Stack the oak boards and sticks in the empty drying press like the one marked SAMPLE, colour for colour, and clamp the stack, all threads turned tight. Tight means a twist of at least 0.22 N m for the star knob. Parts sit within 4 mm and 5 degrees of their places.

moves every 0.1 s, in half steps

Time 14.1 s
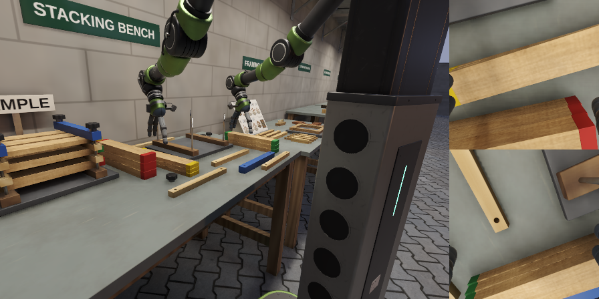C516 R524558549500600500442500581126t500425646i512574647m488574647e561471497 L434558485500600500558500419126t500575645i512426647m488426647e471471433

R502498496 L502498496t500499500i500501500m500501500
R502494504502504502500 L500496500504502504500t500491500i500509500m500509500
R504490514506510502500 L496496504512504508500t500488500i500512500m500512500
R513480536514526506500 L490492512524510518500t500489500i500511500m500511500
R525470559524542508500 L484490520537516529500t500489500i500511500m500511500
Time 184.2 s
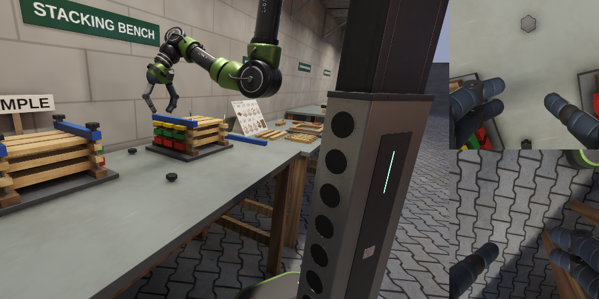C516 R694565535500600500402500481048t500467646i512532647m488532647e624498465 L445526457501600501418501443037t500528645i512474646m488473647e526498421

L508490394498514502500
L505494428498510502500
L503496462
L500498484
hold
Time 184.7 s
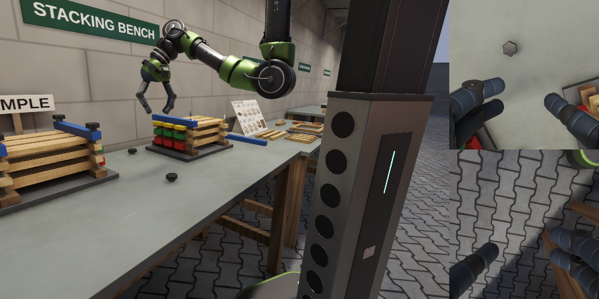C516 R694565535500600500402500481048t500467646i512532647m488532647e624498465 L446524442500600500414500449037t500528645i512474646m488473647e535498417

hold
hold
hold
B501501503
R500500498 B505502510
L500500498 B511504522
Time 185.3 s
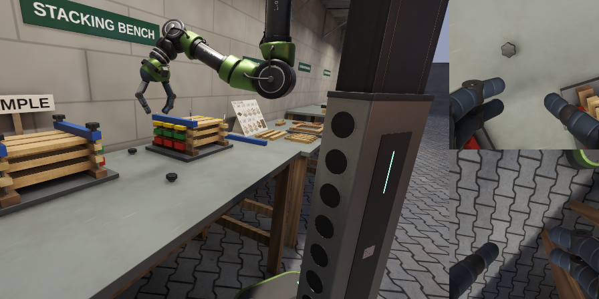C516 R692565537500600500402500480048t500467646i512532647m488532647e623498466 L446524440500600500415500448037t500528645i512474646m488473647e534498417

B517506534
B522508544
B526510553
B529512562
B532514569
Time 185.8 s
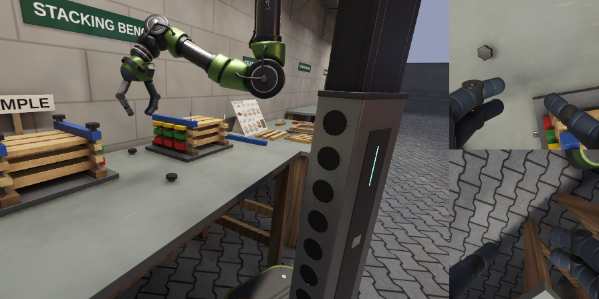C516 R662565563500600500407500463048t500467646i512532647m488532647e606498480 L436524425500600500425500434037t500528645i512474646m488473647e527498417

B535515574
B536516578
B537516579
B537516579
B536515577
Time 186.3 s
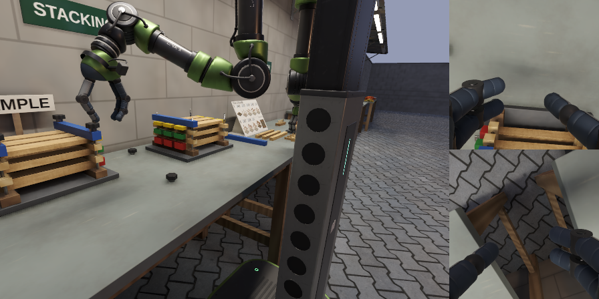C516 R603565591500600500421500438048t500467646i512532647m488532647e573498497 L425524395500600500447500415037t500528645i512474646m488473647e515498413

B534514573
B531513567
B528512560
B524510551
B520508541
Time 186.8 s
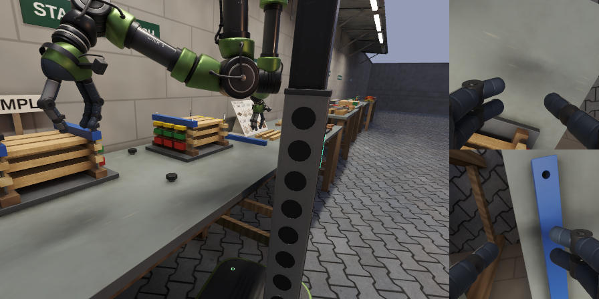C516 R549565601500600500438500421048t500467646i512532647m488532647e542498502 L423524368500600500469500405037t500528645i512474646m488473647e507498408

B515506531
B509503520
hold
hold
hold
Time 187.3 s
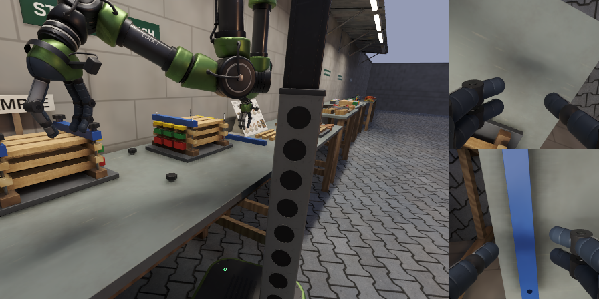C516 R535565602500600500443500418048t500467646i512532647m488532647e534498502 L424524361500600500475500403037t500528645i512474646m488473647e505498406

hold
hold
hold
hold
hold
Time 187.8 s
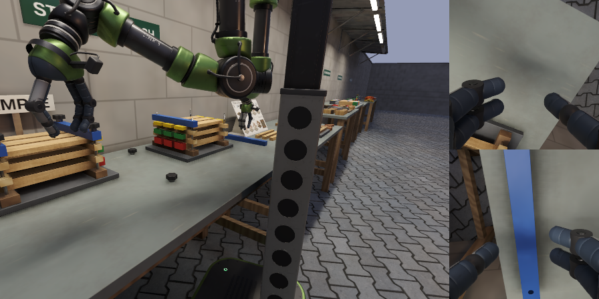C516 R535565602500600500443500418048t500467646i512532647m488532647e535498503 L424524361500600500475500403037t500528645i512474646m488473647e505498406

hold
hold
R504506498
R502516498
R502532498
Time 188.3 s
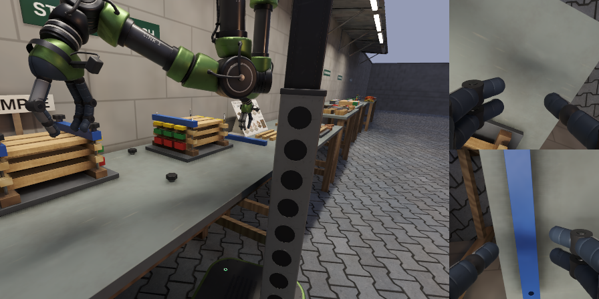C516 R535566602500600500443500418048t500467646i512532647m488532647e535498503 L425524361500600500475500403037t500528645i512474646m488473647e505498406

R502544500
R504542498
R504532500
R502518498
hold
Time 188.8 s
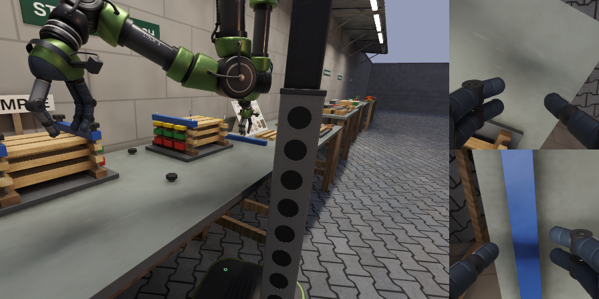C516 R535573602500600500443500418048t500467646i512532647m488532647e534498504 L425524361500600500475500403037t500528645i512474646m488473647e505498406

hold
hold
hold
R502500500
R502506500
R500514500
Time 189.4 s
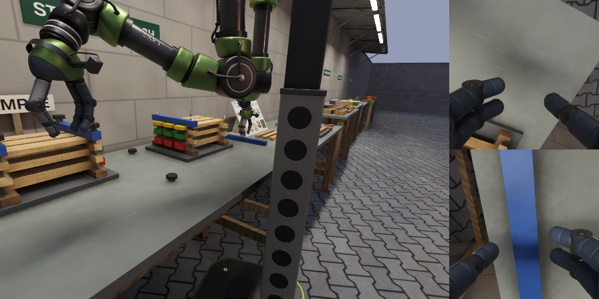C516 R535574602500600500443500418048t500467646i512532647m488532647e534498504 L425524361500600500475500403037t500528645i512474646m488473647e505498406

R500526498
R500540500
R500546498t500506500i500494500m500495500
R500540500
R500528500t500506500i500494500m500495500
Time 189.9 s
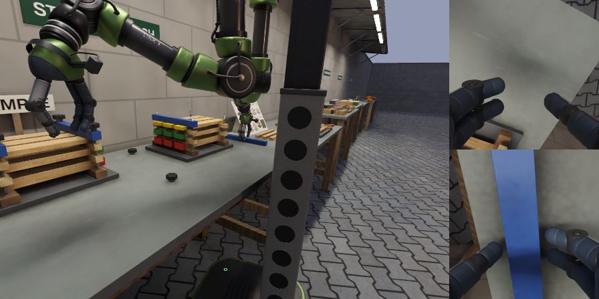C516 R535582602500600500443500418039t500472646i512527647m488528647e534498506 L425524361500600500475500403037t500528645i512474646m488473647e505498406

R502514500t500506500i500494500m500495500
Rt500506500i500494500m500495500
Rt500506500i500494500m500495500
Rt500506500i500494500m500495500
Rt500501499i500499499m500495500
Rt500505498i500496498m500497499
Rt500514495i500489496m500492497
